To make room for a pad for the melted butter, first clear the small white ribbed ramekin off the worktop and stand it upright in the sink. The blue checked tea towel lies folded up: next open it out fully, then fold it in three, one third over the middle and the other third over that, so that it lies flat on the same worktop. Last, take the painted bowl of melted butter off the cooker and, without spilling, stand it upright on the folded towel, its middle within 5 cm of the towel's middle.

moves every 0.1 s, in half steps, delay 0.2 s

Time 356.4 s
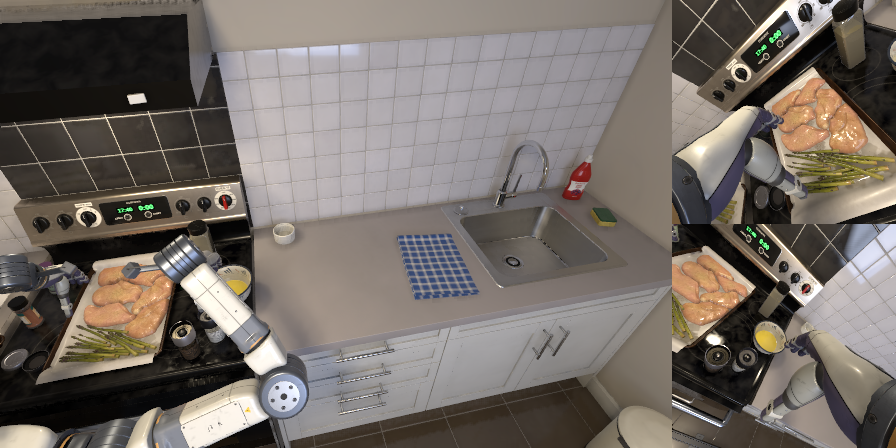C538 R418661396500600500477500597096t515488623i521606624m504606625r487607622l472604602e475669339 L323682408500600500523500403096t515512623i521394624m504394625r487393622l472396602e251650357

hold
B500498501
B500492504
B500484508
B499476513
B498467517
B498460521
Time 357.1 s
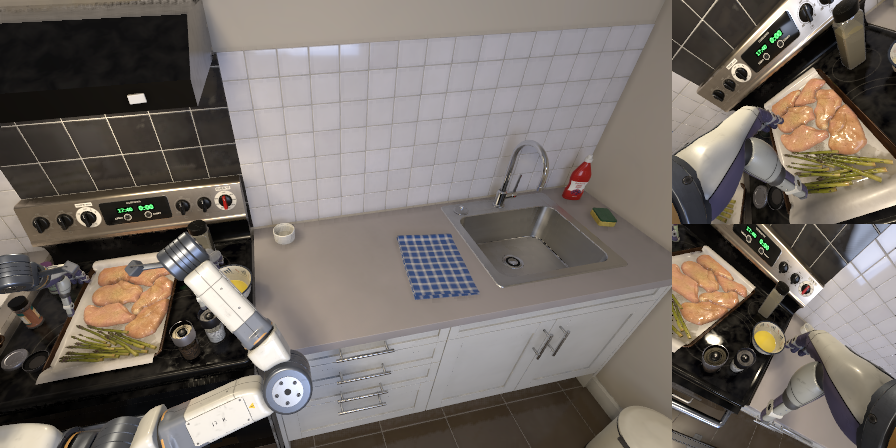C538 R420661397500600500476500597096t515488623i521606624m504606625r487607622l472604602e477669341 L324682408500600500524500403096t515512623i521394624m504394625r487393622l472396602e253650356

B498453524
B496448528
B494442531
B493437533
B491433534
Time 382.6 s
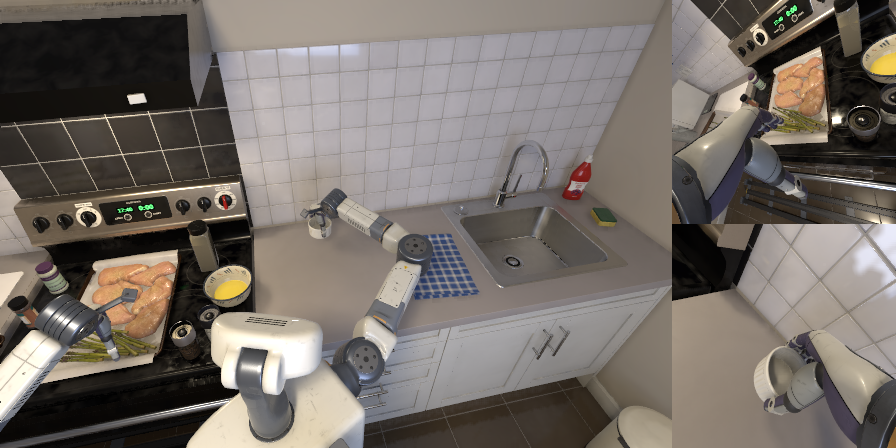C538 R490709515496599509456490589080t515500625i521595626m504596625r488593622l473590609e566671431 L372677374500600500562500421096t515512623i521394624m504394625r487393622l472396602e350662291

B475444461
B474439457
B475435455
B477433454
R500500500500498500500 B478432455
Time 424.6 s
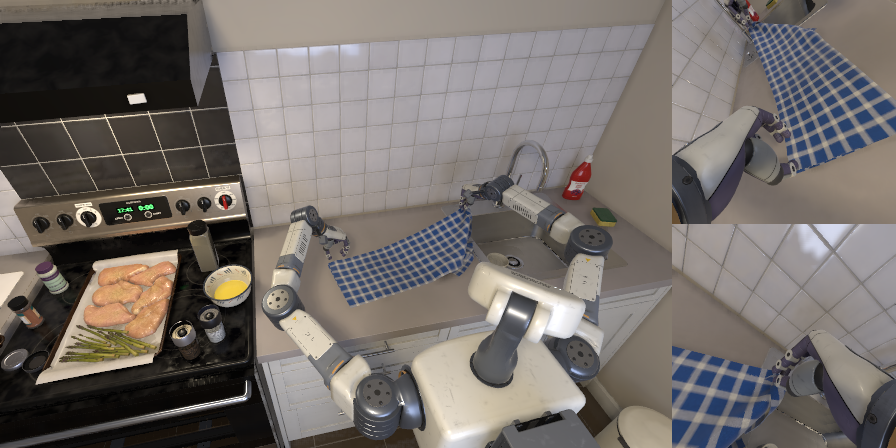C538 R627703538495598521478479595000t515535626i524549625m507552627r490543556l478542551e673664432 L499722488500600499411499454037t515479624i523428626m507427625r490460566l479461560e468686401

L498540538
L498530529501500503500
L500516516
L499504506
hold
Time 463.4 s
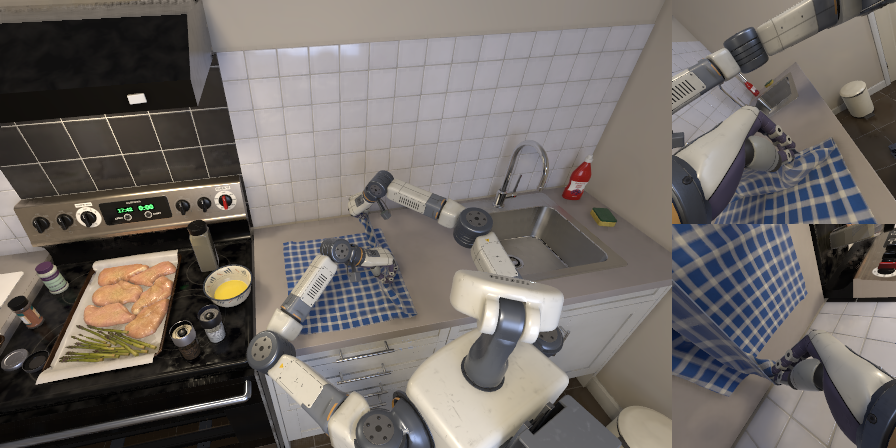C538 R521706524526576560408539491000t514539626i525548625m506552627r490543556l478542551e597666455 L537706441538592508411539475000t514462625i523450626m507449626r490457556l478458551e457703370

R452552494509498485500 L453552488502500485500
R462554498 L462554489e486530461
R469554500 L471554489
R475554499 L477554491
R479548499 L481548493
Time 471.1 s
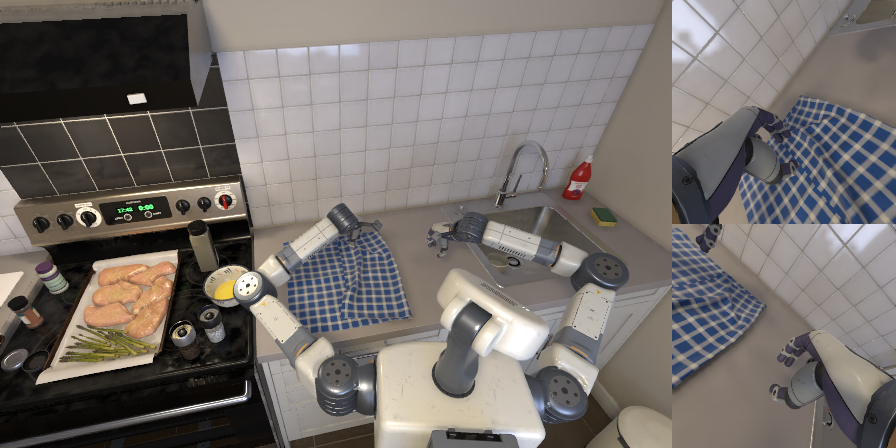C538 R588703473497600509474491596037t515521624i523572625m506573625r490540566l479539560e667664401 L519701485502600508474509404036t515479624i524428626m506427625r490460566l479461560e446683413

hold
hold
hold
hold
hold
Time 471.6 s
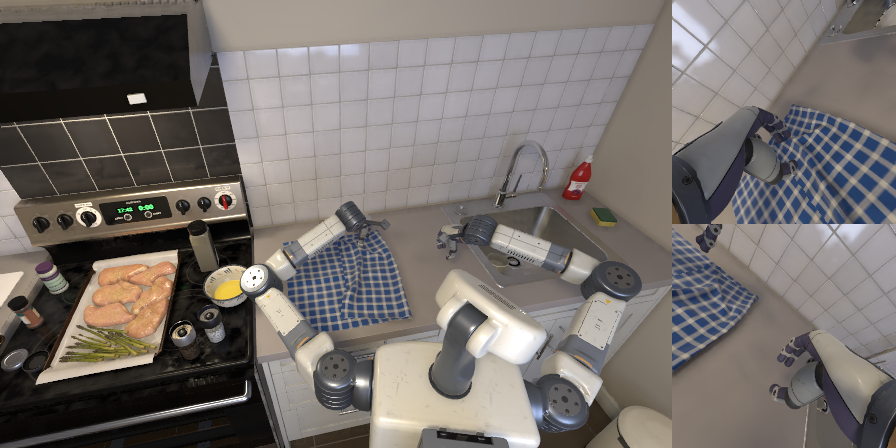C538 R592703472498600509477491597037t515521624i523572625m506573625r490540566l479539560e668664397 L523701486503600508471509405036t515479624i524428626m506427625r490460566l479461560e448683417

R483502494500502500500 L495502509
R463504484500504500500 L486504519
R437506476498506499500 L476508532
R422508471498510499500 L471510541497500501500
R407512464498512499500e437478539 L469510547
R404512462497512501500e427476540 L467512550497500501500
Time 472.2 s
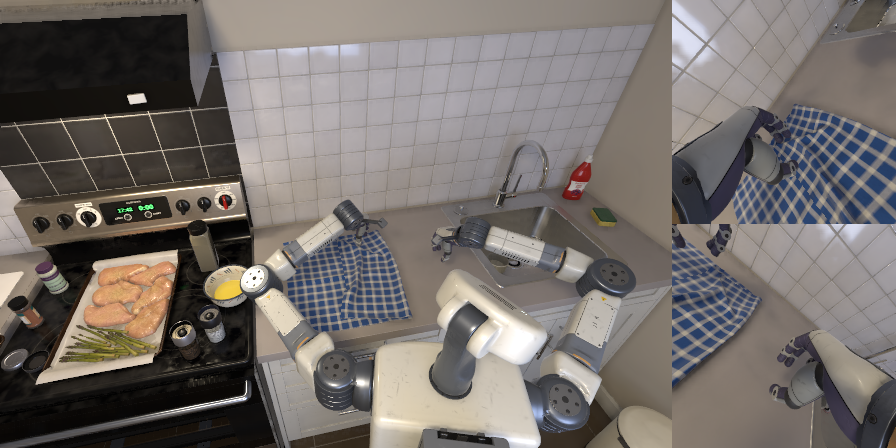C538 R584704469498600508480492598037t515521624i523572625m506573625r490540566l479539560e662663402 L520702490503600508471508405036t515479624i524428626m506427625r490460566l479461560e448684417

R402512461497512501500 L465512549
R400512460497512501500 L465512549499500502500
R399514462497510498500 L468514548499500502500
R399516462497510498500e399486532 L469514547
R398516463497508501500e400490526 L471514543497492501500
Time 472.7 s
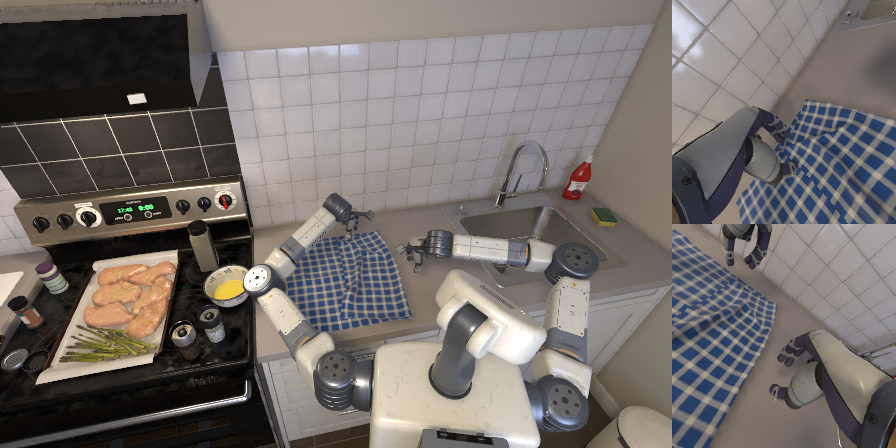C538 R559707459499600506491493599037t515521624i523572625m506573625r490540566l479539560e641658412 L512705502502600506471506405036t515479624i524428626m506427625r490460566l479461560e451685419

R399516462497506501500e399494520 L472514539497486501500
R400518465497504501500e401502517 L475516536497482501500
R402520466e399506511 L476516535497482501500
R400520467500504500500e398510506 L477518533497482501500
R402520468500504500500e400512500 L478518531497482501500
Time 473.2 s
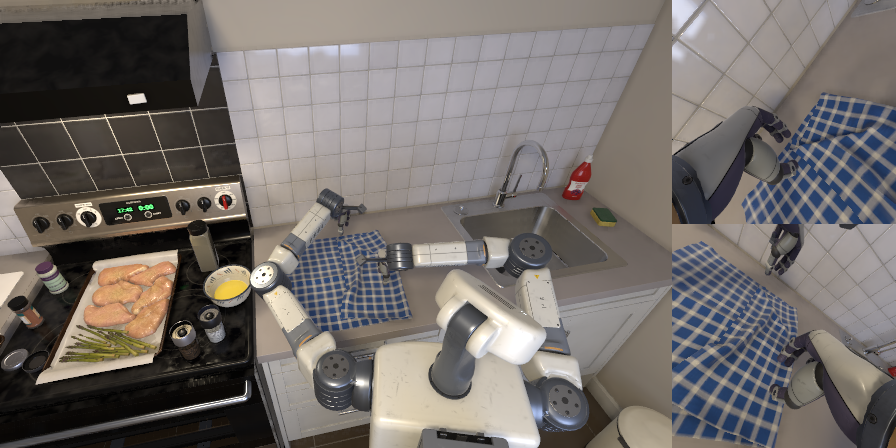C538 R533712449500600504497496600037t515521624i523572625m506573625r490540566l479539560e615657417 L505709513501600503480503402036t515479624i524428626m506427625r490460566l479461560e455685422

R408518470497504501500e406518496 L480516530497484501500
R419518472e419534498 L482514526499484502500
R440514480e440534498 L487510520499488502500
R459510487 L492508514499492502500
R482502496
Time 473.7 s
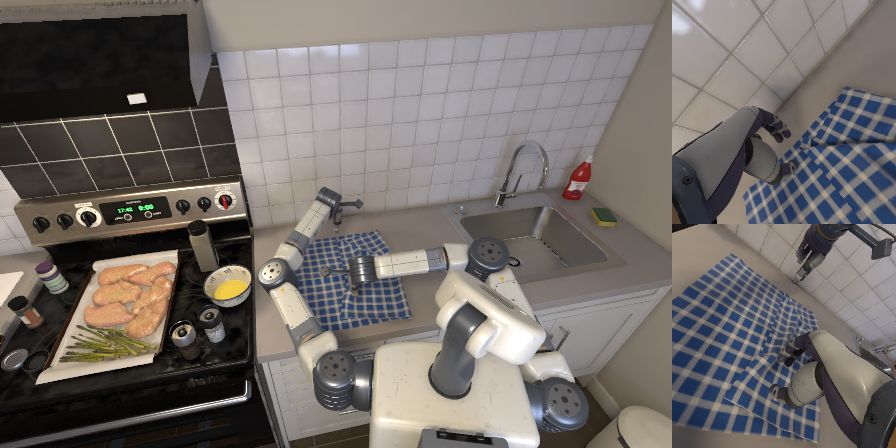C538 R511716442500600502500498600037t515521624i523572625m506573625r490540566l479539560e593663416 L499713520500600500494500400036t515479624i524428626m506427625r490460566l479461560e460685425

R495500497500502500500
hold
hold
hold
R497520493t500503500i500499500m500498499 L505520503500498500500t500496500i500503500m500501500
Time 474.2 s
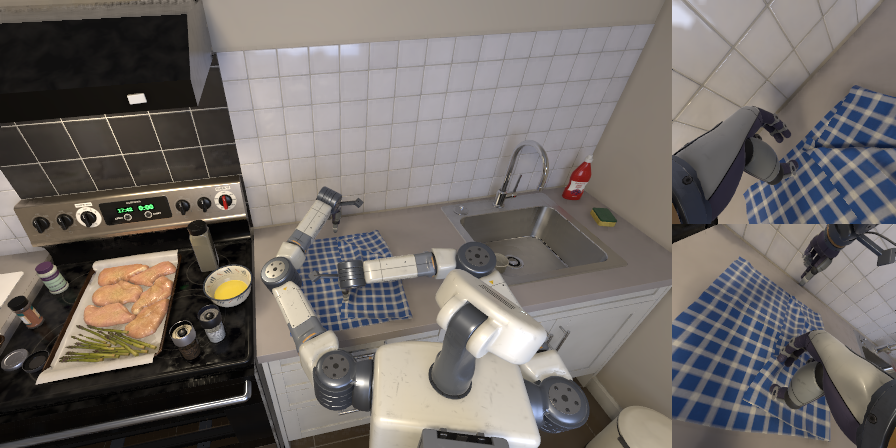C538 R507717440500600503501497600037t515521624i523572625m506573625r490540566l479539560e590664416 L499713521500600500496500400036t515479624i524428626m506427625r490460566l479461560e461685425

R496538488500504500500t501515497i500493499m500492498r500500498l500500498 L511542505501496498500t501484497i499509498m500507498r500500498l500499498
R494556482500506500500t500505499i500498499m500497499r500501500l500500499e487548506 L518562509501494498500t500494499i499504499m500503499r500500499l500499500
R496558484500508500500t501517496i499491498m500491498r500501498l500500498e489558507 L517564510502492501500t501483495i499510497m499509497r500500498l500499498
R497550486t499494502i500502501m500502501r500500501l500500501e490552505 L513556506t500501501i500500501m500500501r500500501l501500501
R500534493e495538504 L508540502t501491498i500505499m500505499r500500499l501500499
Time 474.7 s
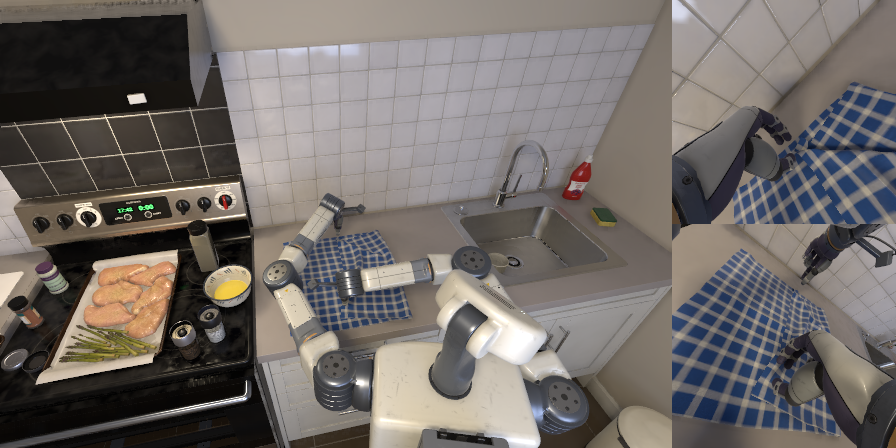C538 R506727437500600502504498600022t516531622i523567624m506567624r490541565l479539558e588672417 L501724523500600501500501400019t516468622i523435624m506433624r490460565l478460559e462690426

R500526496e498534503 L503530499501498498500t499511503i501494502m500497502r500500502l500500501
R499522497e501530503 L500528500r500500501l500500501
R500522500500502500500 L500530500500500500500
R500518500 L500526500m500498501
R500512500 L500516500
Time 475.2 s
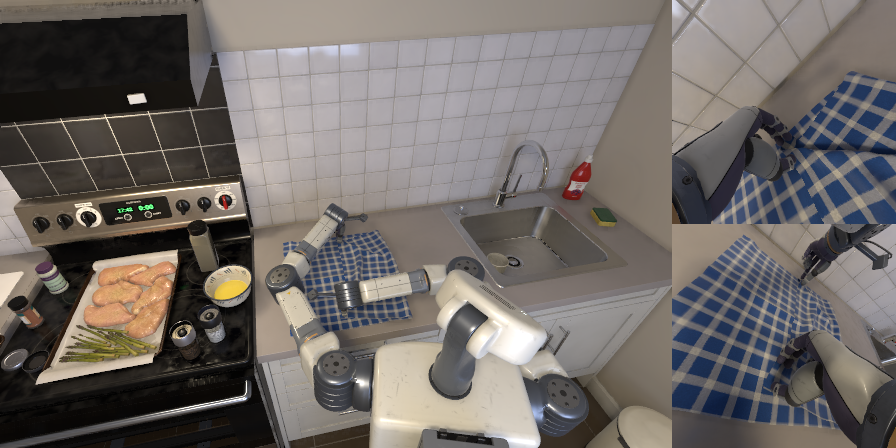C538 R506733436500600502505498600030t515525624i523570625m506569625r490540566l479539559e588679418 L502732523500600501502501400025t515472624i524432625m506433625r490460566l479460559e463693425

hold
hold
hold
R501502503t500506500i500495500m500496500 Lt500495500i500506500m500505500
R501502505
Ri500495500m500496500 Lt500495500i500506500m500505500
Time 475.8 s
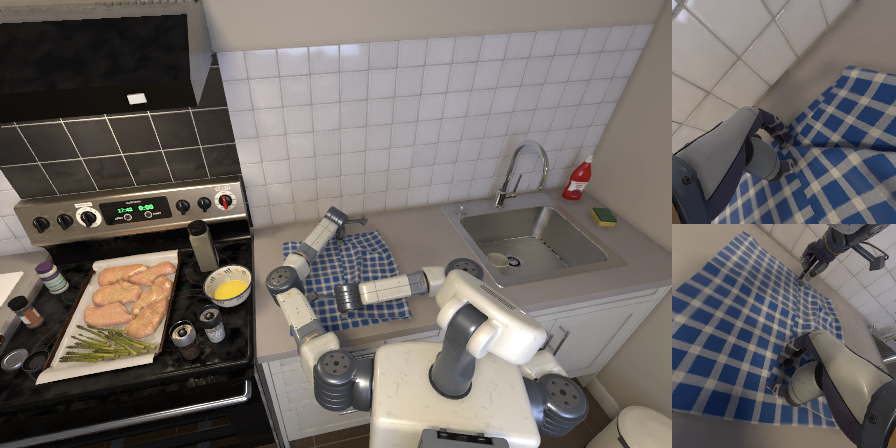C538 R506735436500600502506498600029t515525624i523569626m506569625r490540566l479539559e588681418 L502735523500600501502501400026t515473624i524432626m506432626r490460566l479461560e463694425

R500502507t500505500i500494500m500496500 Lt500496500i500506500m500506500
R500502507t500504500m500496500 Lt500496500i500506500m500505500
R500502507t500505500i500494500m500496500 Lt500496500i500506500m500506500
R500502507t501506500i500494500m500495501 Lt500495500i500507500m500506500
R500502507i500494499m500495500 Lt500495500i500507500m500506500
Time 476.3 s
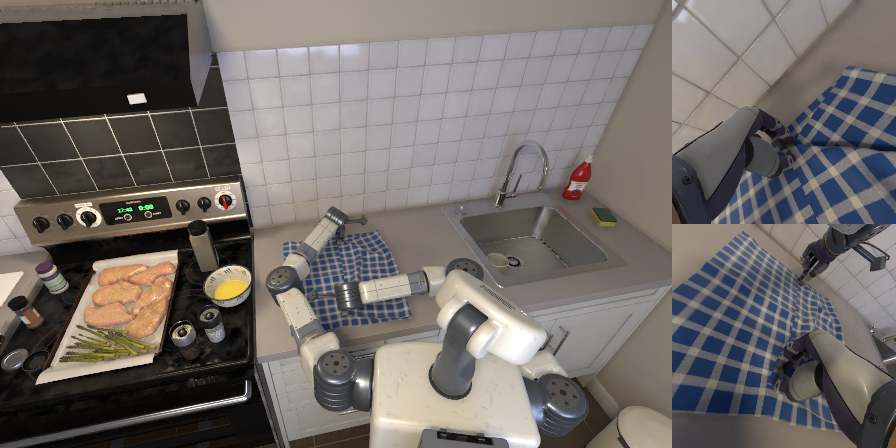C538 R506735437500600502506498600016t514531625i523561626m506562625r490540566l479539559e588681418 L502735523500600501502501400012t515468624i524441626m506440626r490460566l479461560e463694425

R500502507t501507499i500493499m500495500 Lt500495500i500507499m500506499
R500502507t500508499i500493499m500494499 Lt500495500i499508498m500506499
R500502507m500495500 Lt500494499m500506499
R501502505t500506500i500494500m500495500 Lt500494499m500506499
R501502505t500502499i499494499m500495500 Li499503499m500503499
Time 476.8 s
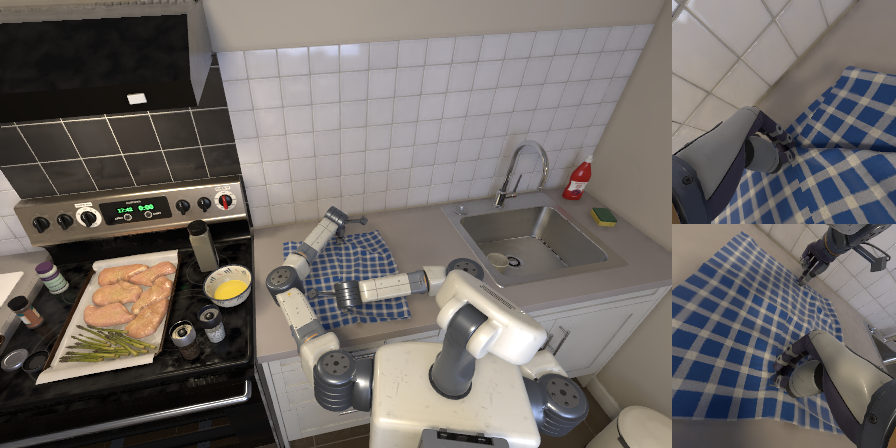C538 R506735439500600502506498600002t515537625i524554626m506554625r490540566l479539559e588681418 L502735523500600501502501400001t515464625i525449626m506447626r490460566l479461560e463694425

R501504505i499493498m500495500 Lt500489497i498505498m500505497r500500499l500500499
Rt500506499i499497499m500499500 Lt501486495i497507497m499506496r500500497l500500497
Rt501512497i498496498m500499498r500500499l500500499 Lt501486496l501500497
Rt502516496i498495498m499498498r500500497l501500497 Li498506498r500500497
R501504503i498493498 Lr500500497l501499498
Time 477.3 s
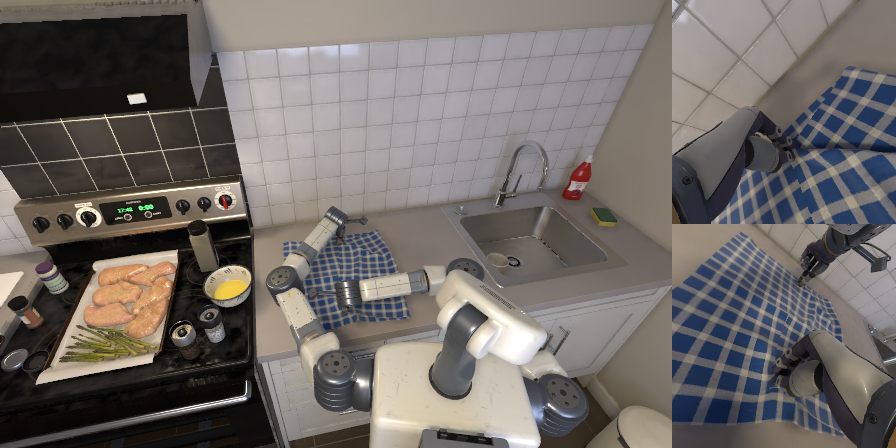C538 R506735440500600502506498600000t514537626i525552626m506549625r490540566l479539559e588681418 L502734523500600501502501400000t514465625i524451625m506449625r490460564l479460557e463694425

Rr500500497 Ll500500498
Rr500500497l501500498 Lr500500497l500500498
Rl501500498 Lr500500497l500500498
Rt501508497r500500497l500500498 Ll500499498
Rr500500497l500500498 Lr500499497l500499498
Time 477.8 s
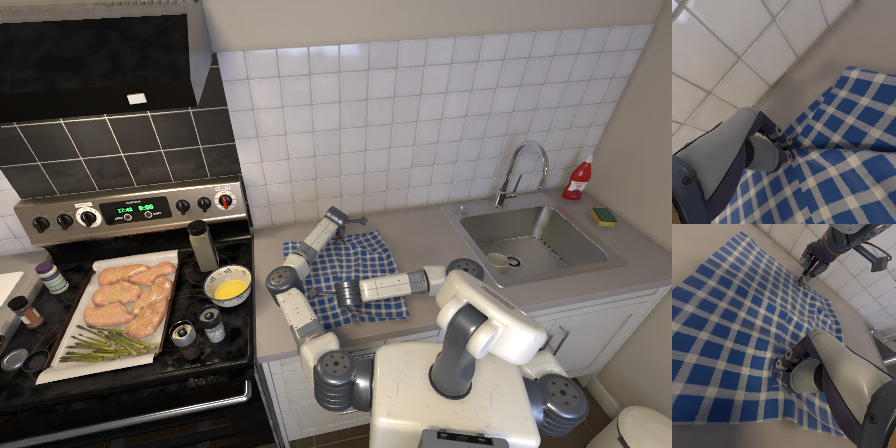C538 R506735440500600502506498600000t515543624i524549625m506550625r490540561l480539555e588681418 L502735523500600501502501400000t515464626i524451625m506450625r490460559l479460554e463694425

R500500500l500500498 Ll500499498
R498502492r500501497l500501498
R499502483 Lr499499499l500499499
R498502476l500501499
R498500476r499501499l500501499 Lr499499499
R498492480 Lr500498499
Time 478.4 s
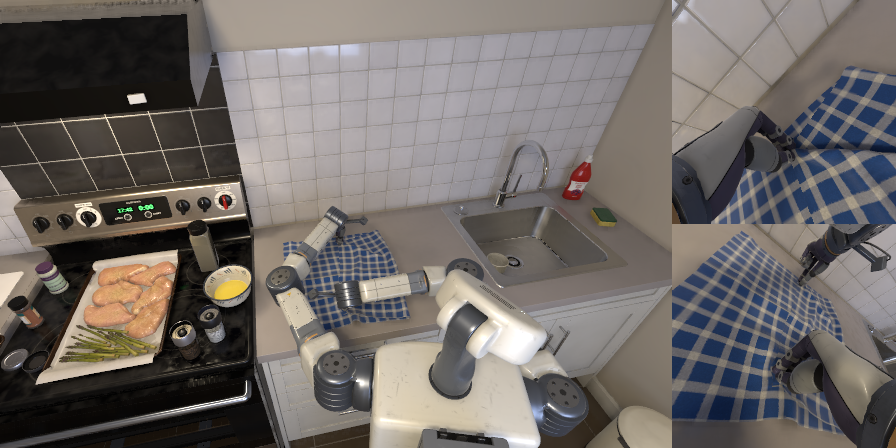C538 R506735438500600503506497600000t515544624i524549625m506549625r491541557l479540552e588681418 L502735523500600501502501400000t515464626i524451625m506450625r490459557l478458551e463694425

R499480490
R503468507t501501499i500504501m501503500r500500501l500500501
R508460521497500501500t500490501i501511501m501512501r500499504l500499503e515474502
R512456533t500482500i500518500m500514500r500499508l501498507
R512454538497500501500t500482501i500516500m500516501
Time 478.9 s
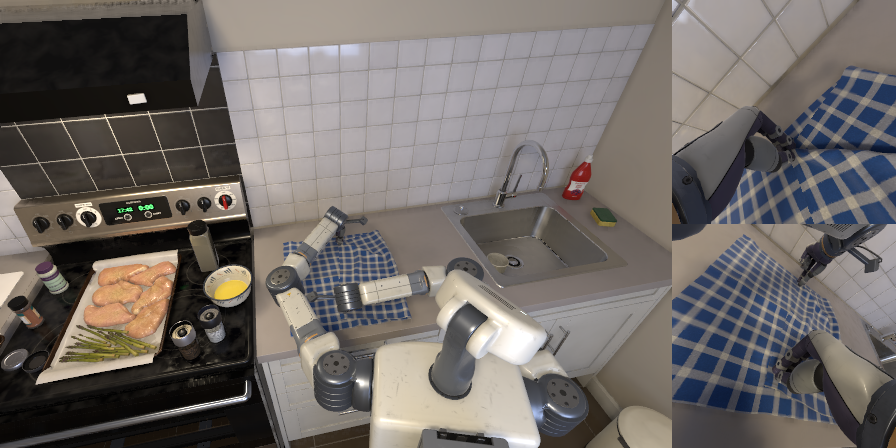C538 R506731435500600502506498600000t515543624i524551626m506551625r490541557l478541552e588678418 L502735523500600501502501400000t515464626i524451625m506450625r490457556l478458551e463694425

R511460532i499512499
R509470524497500501500t500495500m500506500r500500502l500500502
R504486512r500500502
R501496505l500500501
hold
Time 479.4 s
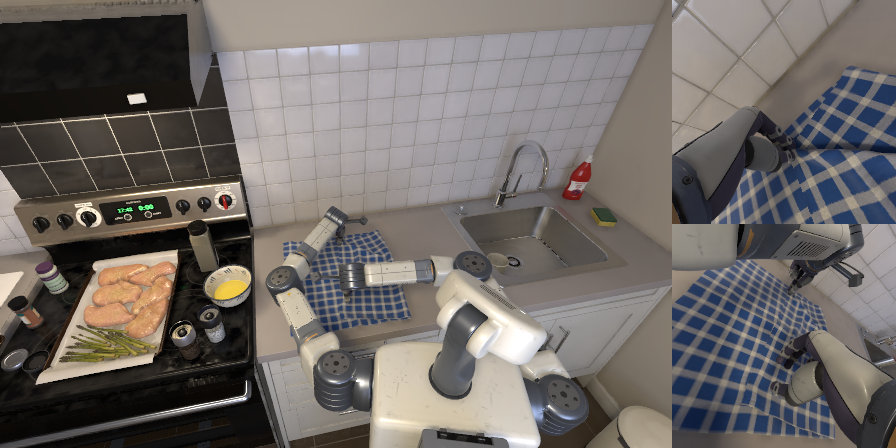C538 R509721442500600500506500600030t515525625i523569625m506569625r490540565l479539559e592674418 L502735523500600501502501400000t515464626i524451625m506450625r490457556l478458551e463694425

hold
hold
L500504500500494500500t501487496i499505498m500503499r500500501
L500504500500490500500t501492497i499500499m500499499r500501502l500500502
L499504502502486501500t501500498i500492500m500492500r500501505l501503505
L498504503500486500500t501499499i500492501m500494501r500502505l501502504
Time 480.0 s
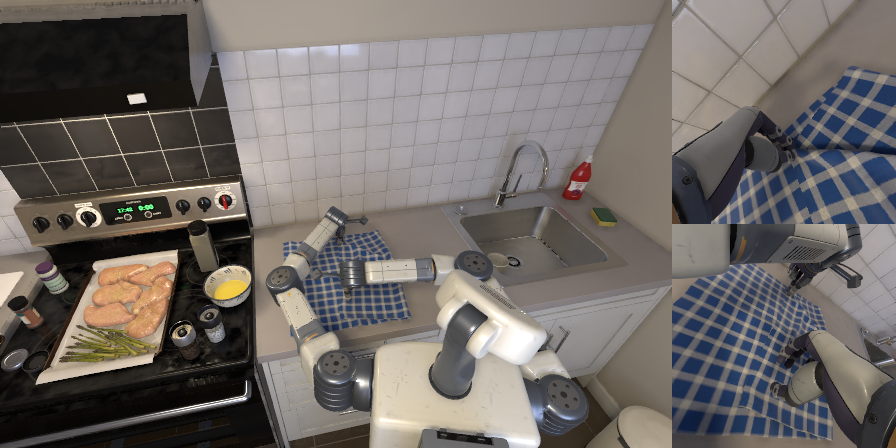C538 R509721443500600500506500600030t515524624i523570625m506569625r490540566l479539560e592674418 L502735523500600501505501400000t514464626i524451625m506450625r490457557l478458552e463694425

L499504506500486500500t501506499i500486500m500487501r500501504l500501503
L498504508500486500500t501506500i500491499l500500502
L498504508500486500500t501511499i500490499m500486500r500500502
L496502507500486500500t501509500m501489501r500500502l500500502
L496502507500486500500t501511500i500491501r500500502
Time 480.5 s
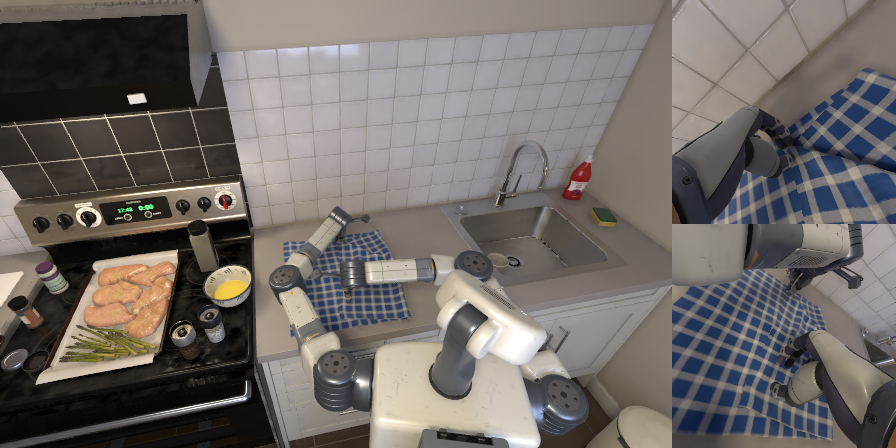C538 R509721443500600500506500600030t515524624i523570625m506569625r490540566l479539560e592674418 L502735524500600501517501402017t515469624i524438624m506435625r490459562l478460557e465694427

L496502507500486500500t501512500i500492501m500497500r500500502l500500502e512492507
L496502507500486500500t501511500i500493501
L496502507500486500500t500511500i500492500m500498500
L496502507500486500500i500493500m500498500r500501501
L494502506500488500500t500508500i500491499m500495500l501501501
